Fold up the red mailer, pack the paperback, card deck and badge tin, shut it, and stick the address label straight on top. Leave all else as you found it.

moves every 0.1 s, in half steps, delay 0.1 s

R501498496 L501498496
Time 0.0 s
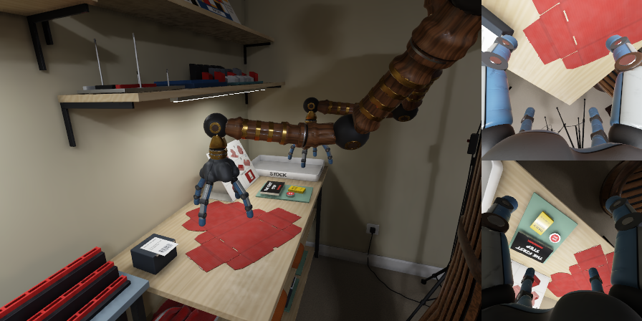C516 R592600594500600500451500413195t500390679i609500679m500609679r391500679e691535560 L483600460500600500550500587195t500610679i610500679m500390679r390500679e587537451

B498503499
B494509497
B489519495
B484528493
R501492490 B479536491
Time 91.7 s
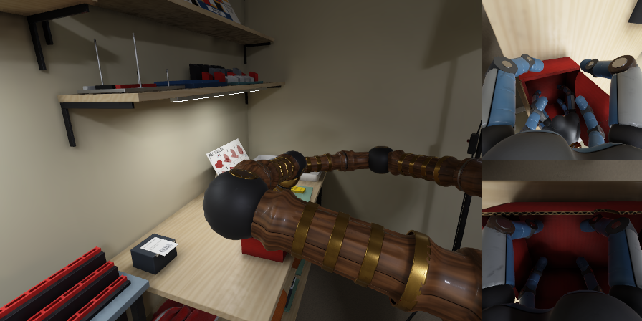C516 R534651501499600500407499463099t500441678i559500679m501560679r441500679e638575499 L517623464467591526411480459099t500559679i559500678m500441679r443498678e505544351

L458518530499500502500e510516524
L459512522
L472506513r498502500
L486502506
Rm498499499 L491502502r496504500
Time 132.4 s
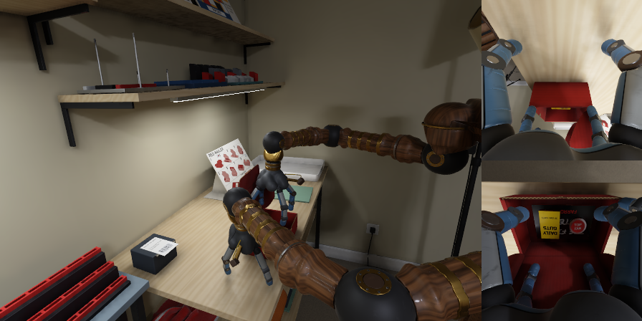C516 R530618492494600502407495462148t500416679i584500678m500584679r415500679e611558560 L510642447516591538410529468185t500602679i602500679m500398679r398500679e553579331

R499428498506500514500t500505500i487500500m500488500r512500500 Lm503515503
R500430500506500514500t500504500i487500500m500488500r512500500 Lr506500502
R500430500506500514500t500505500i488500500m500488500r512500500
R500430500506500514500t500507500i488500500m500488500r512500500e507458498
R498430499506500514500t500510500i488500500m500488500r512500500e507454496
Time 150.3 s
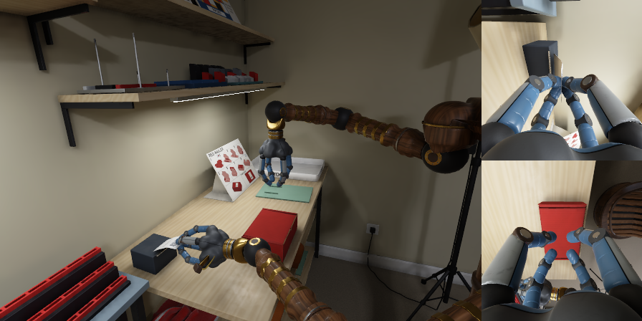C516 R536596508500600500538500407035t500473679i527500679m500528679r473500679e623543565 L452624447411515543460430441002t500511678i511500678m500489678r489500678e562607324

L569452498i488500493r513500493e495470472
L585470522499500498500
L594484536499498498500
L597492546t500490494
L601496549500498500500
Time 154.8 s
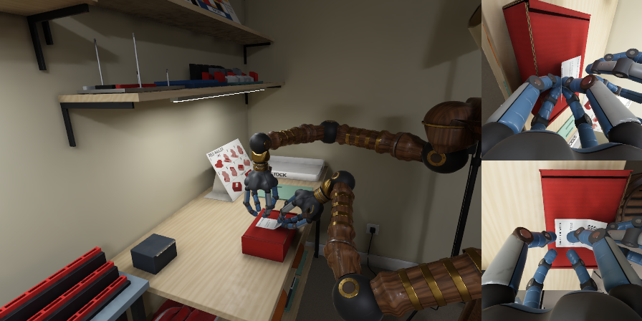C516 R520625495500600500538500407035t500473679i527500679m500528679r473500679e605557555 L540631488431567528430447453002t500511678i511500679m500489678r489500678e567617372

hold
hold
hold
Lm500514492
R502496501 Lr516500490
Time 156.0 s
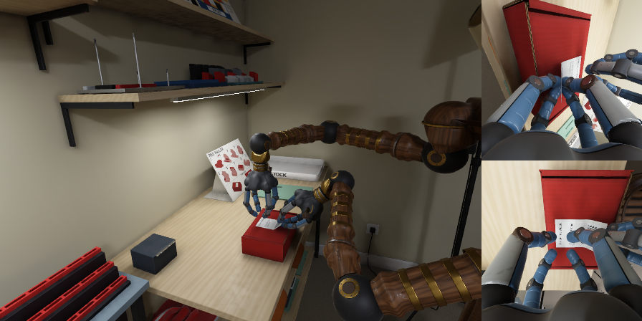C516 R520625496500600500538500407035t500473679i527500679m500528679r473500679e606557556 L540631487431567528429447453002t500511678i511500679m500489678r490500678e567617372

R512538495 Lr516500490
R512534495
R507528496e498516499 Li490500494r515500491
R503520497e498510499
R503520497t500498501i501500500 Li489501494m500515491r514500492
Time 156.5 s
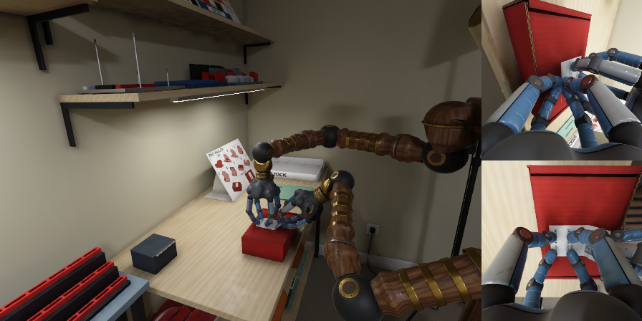C516 R522633495500600501538501407034t500474678i527500679m500528679r473500678e606561556 L540632488431567528429447453002t500511678i511500679m500489679r490500678e567617372

hold
hold
Rr498500501 Lt500495497i494500496m500509495r508500495
Rt500497502m500500501 L502494499t500499500i499500500m500501500r501500500
Rr498500502 L502492499t500501500i501500500m500499500r499500500
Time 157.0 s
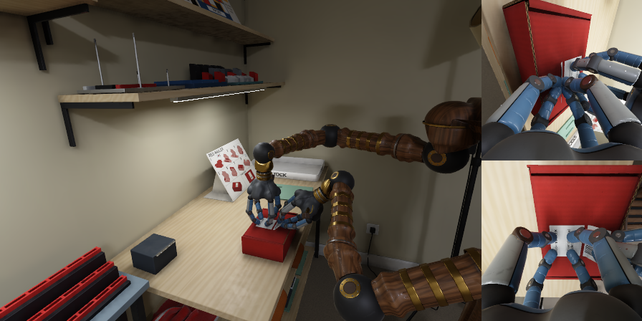C516 R522633495499600501538501407034t500474678i527500678m500528678r473500678e606561556 L540632487431567528429447453003t500511678i512500679m500489679r489500679e567617372

R503518497i502501501 L502492499t500501500i501500500m500498500r499500500
L502492499t500502499i501500499m500498499r498500499
Rt500497502r497500502 Lt500503499i502500499m499498499r498500499
Rt500496502m500501501 L502492499t500507500i507501499m499493499r493500500
L505492497i507501499m498493499
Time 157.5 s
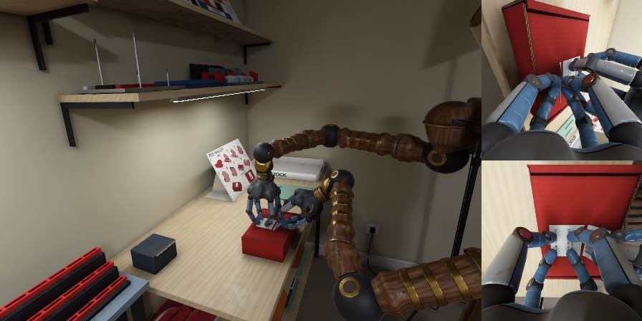C516 R522633495499600501537501407034t500473678i528500679m500527679r473500678e606561556 L540631487431567528429447452010t500515678i515499679m502485679r486500678e567617372

Rr496500502 L509490496i507502500m497493500
L516488496m496495499
L519486497i501501500
Rt500495503m500502501r495501503 L522486496i498500500m495500498
Rr495500503 L524486496m495503498
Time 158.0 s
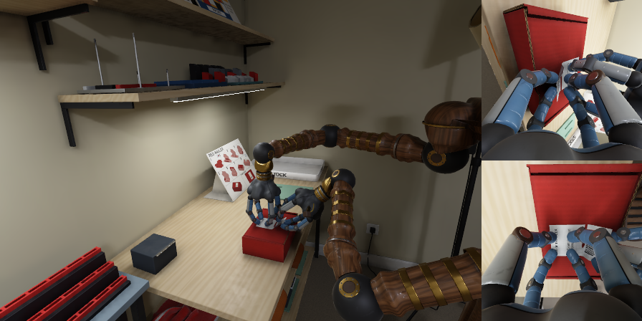C516 R523633495499600501538501407034t500474678i528500679m501527679r474500678e606561556 L541629486431567527430447452026t500520678i523500679m502474680r480500679e567616372

Rr494500503 L524484494i498500500m496506497
Rt500494503 L531480492m496508496
Rm498502501r493499503 L530478488m500505498
Rt500493503 L527482487m502502501
Rr492499503 L524484488
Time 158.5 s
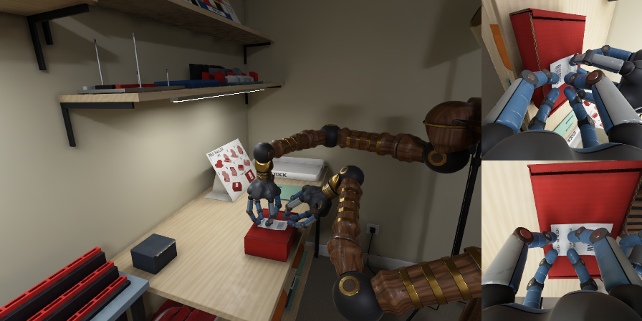C516 R523633495499600501538501407033t500474678i528500679m501527679r474501678e606561556 L548626484431567528430447453021t500520678i521500679m497480677r480500679e567616372

Ri500500501m498503501 L514490494
Rt500492503 Lm501500500
Rr491498503
Ri500501500m498503501r491499504
Ri500501500r491499504
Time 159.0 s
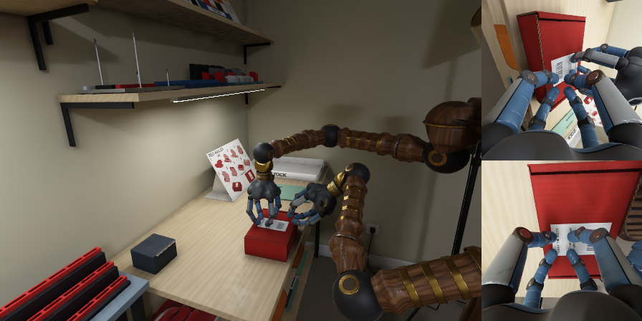C516 R523633494499600501538501408035t500473678i528500679m499528679r474500678e606561556 L551624483431567528429447453020t500520678i521500679m500480679r480500679e567616373

Rt500492504m499503502r491499504
hold
Rr490499504 L500500500
Rr490499504
Rt500491504i500499500
hold
Rm500503501
R502514501 L509496484502500507500t500506500i505500500m500494500r494500500
R502504501r490500505 L526490459507498519500t500512500i511500500m500488500r488500500
R502494499 L534486439510498524500t500516500i516500500m500484500r483500500
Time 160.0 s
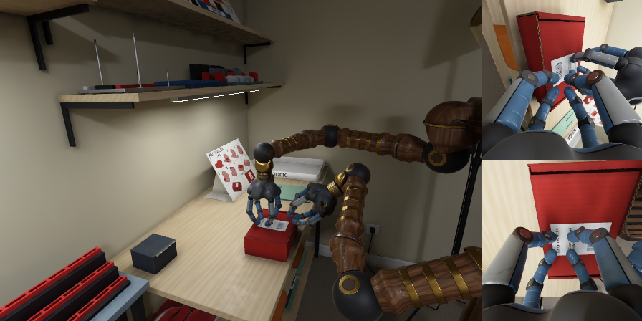C516 R523633494499600501538501407036t500473679i528500679m499528679r472500679e606561556 L552623481428564529432445452027t500523678i523500679m500477678r478500679e567617370

R502486499t500492503m501500500 L530484429510500525500t500517500i518500500m500482500r482500500
R507482496m500498499r494500502 L511486422510502524500
R516484494500498500500t500505498m500498499r502500499 L486490417507506519500e491500390
R523490492t500508497r507500497 L470492415505510514500e495494370
R523494492500498500500r508500496 L463492415505510512500e504492360
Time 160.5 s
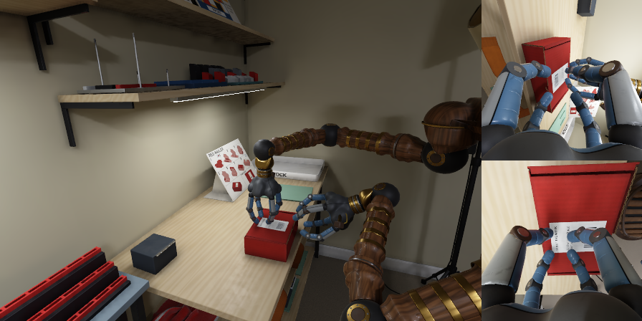C516 R524630494500600500538500408043t500465682i528500679m500529679r464500683e607560557 L554619463418546536442437448065t500542678i542500679m500458678r458500679e565619351

R523494492 L463492415507510512500
R523494492500496500500t500501499 L463494415505510512500
R528496489e505498504 L473496434504508509500
R535500487e510496507 L490496470
R539504486 L500498494
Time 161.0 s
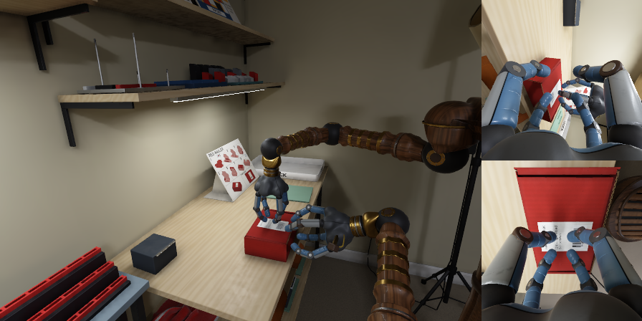C516 R531628492499600501541501409036t500472679i528500679m500528679r472500679e612559560 L544617441418534546445433450066t500543678i543500679m500457678r458500679e570616313

R537508485
R528510489 L500500500500500500500
R512516493 L501500498
R504518495
R501520496
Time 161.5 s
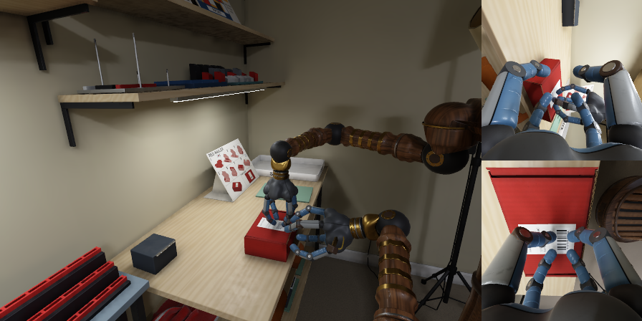C516 R538632489499600500541500409036t500472679i528500679m500528679r472500679e613561561 L544617441418534546444433450066t500543678i543500679m500457678r458500679e570616313

R502514499
R502510499
hold
hold
R502472499t500492501i507500500m500507500r492500501e497480497
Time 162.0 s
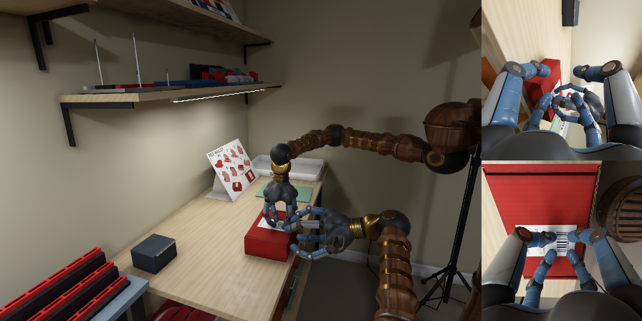C516 R538633489499600501541501409035t500473678i528500679m500528679r473500678e613562561 L544617441418534546444433450066t500543678i543500679m500457678r458500679e570616313

R501432498499500498500t500484501i514500500m500514500r485500501
R491406489t500485500i514500500m500514500r485500500
R481400480t500492500r491500500e472448476
R470398475t500498500i504500500m500504500e463442467
R468406473e462452465
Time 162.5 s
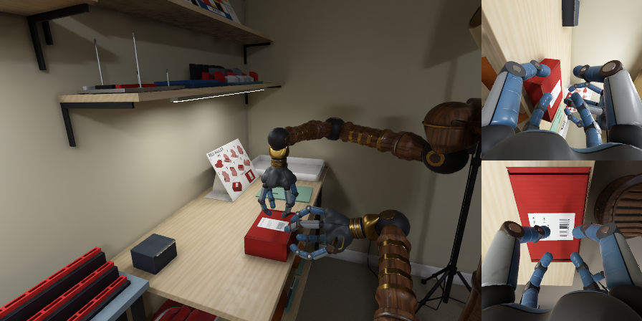C516 R535613487500600500541500409066t500457679i542500679m500542679r457500679e609548557 L544617441418534546444433450066t500543678i543500679m500457678r458500679e570616313

R482444483t500501500e475474477
hold
R502498501
hold
hold
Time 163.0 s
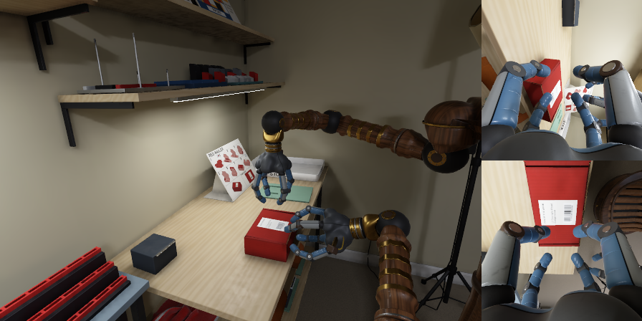C516 R531603484500600500541500409066t500457679i543500679m500543679r457500679e607545555 L544617441418534546444433450066t500543678i543500679m500457678r458500679e570616313

hold
hold
hold
hold
hold
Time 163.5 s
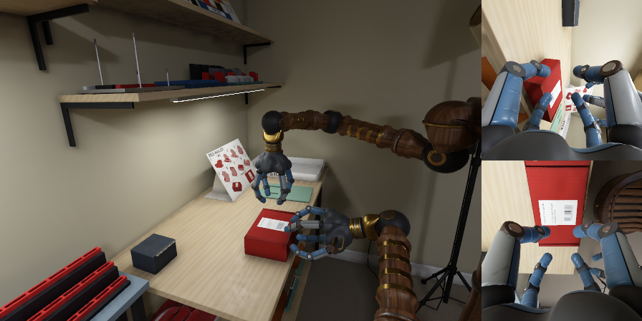C516 R531603484500600500541500409066t500457679i543500679m500543679r457500679e607545555 L544617441418534546444433450066t500543678i543500679m500457678r458500679e570616313

hold
hold
hold
hold
hold
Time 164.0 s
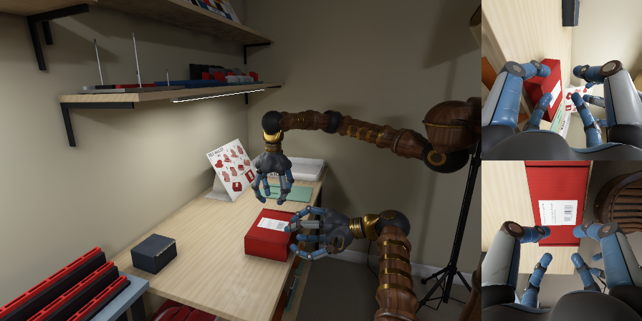C516 R531603484500600500541500409066t500457679i543500679m500543679r457500679e607545555 L544617441418534546444433450066t500543678i543500679m500457678r458500679e570616313

done
